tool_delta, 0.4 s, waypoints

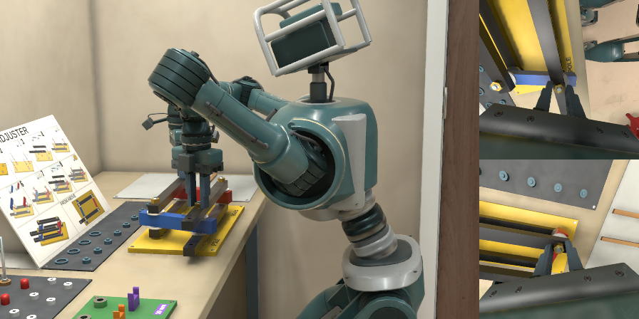R -159 406 1736, 0 100 0, -23 0 97, 25. L -100 405 1450, 0 100 0, 80 1 -60, 25. Base. Camera 516, 0 21 98, 100 2 0

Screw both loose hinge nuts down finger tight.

R500500500500500500480 L500500500500500500481
